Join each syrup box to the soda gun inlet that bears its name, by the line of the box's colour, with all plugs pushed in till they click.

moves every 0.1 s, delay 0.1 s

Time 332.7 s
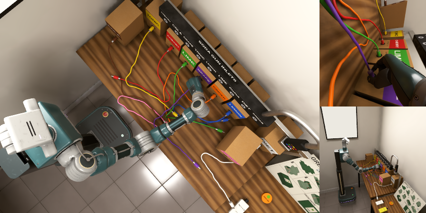C586 R562825304550575544434500575003t517535624i516561625m507545563r490543556l478542551e490801224

Rt503533484i507468483
R502498501
Ri507467483
hold
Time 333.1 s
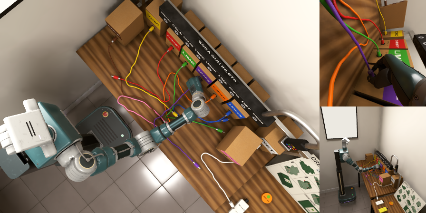C586 R563825304550575544434500575003t517535624i516561625m507545563r490543556l478542551e490801224

R502498500
hold
hold
R500498500t501517494i503482494
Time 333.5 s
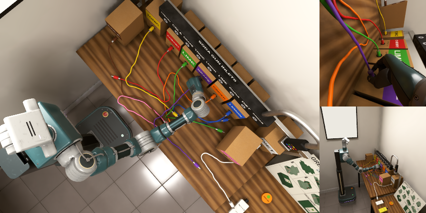C586 R563825304550575544433500575003t517535624i516561625m507545563r490543556l478542551e491801224

R498499499t500501500i500499500
R498499498t500499500i500501500
R496499497t500499500i500501500
R490499493t500498499i500501499
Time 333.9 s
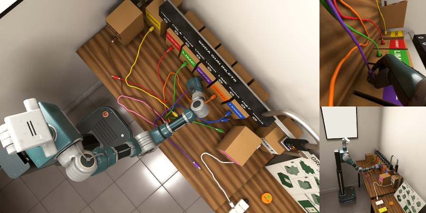C586 R562825304550574544434500575006t517533624i515563625m507545563r490543556l478542551e490801224

R485499489t500498500i500501500
R487499490t500497500i500502500
Rt500498500i500502500
R498500500t500497500i500501500m500498503r500499502l500500502
